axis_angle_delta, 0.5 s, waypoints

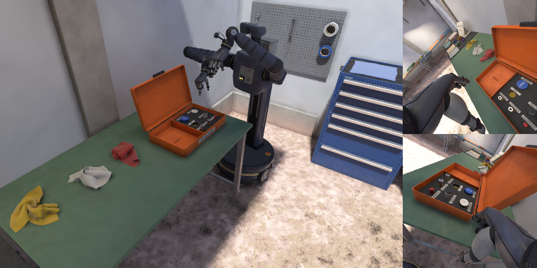R 402 -156 926, -3 22 -98, 100 10 -1, 56, tips 15 -1 124, 15 97 126, 6 43 74, -10 41 66, -21 39 60. L 598 129 1217, 0 0 -100, -100 0 0, 96, tips 15 12 123, 21 -106 124, 4 -106 125, -13 -107 122, -28 -104 102. Base. Camera 1666 1096 1803, -57 -58 -58, -71 70 1

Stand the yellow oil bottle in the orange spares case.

right position: 1.4 -8.8 -1.3; rotation: 0.88 0.14 0.46 11.6; gripper: 3.8; thumb: 0.0 1.2 0.0; index: 0.0 -1.2 -0.1; middle: 0.1 0.0 0.0; ring: 0.0 0.0 -0.1; little: -0.1 0.0 0.0
left position: 0.0 -0.1 0.0
base: 0.0 0.0 0.0
